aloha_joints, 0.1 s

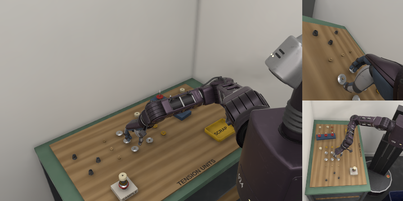R joints -32 64 18 118 29 -69 65, 362 -444 62, 0 -1 -100, 77 -64 0, 38, tips 13 14 104, 20 64 105, 5 65 105, -9 33 55, -18 33 50. Torso joints 730. Base. Camera 377 370 837, -8 -81 -58, -99 12 -2
[-0.561, 1.118, 0.318, 2.064, 0.514, -1.201, 1.135, 0.47, 0.013, 0.014, 0.104, 0.020, 0.064, 0.105, 0.005, 0.065, 0.105, -0.009, 0.033, 0.055, -0.018, 0.033, 0.050, 0.730, 0.000, 0.000, 0.000]

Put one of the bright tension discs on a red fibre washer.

[-0.539, 1.108, 0.277, 2.048, 0.498, -1.168, 1.131, 0.46, 0.013, 0.014, 0.104, 0.020, 0.064, 0.105, 0.005, 0.065, 0.105, -0.009, 0.034, 0.055, -0.018, 0.033, 0.049, 0.730, 0.000, 0.000, 0.000]
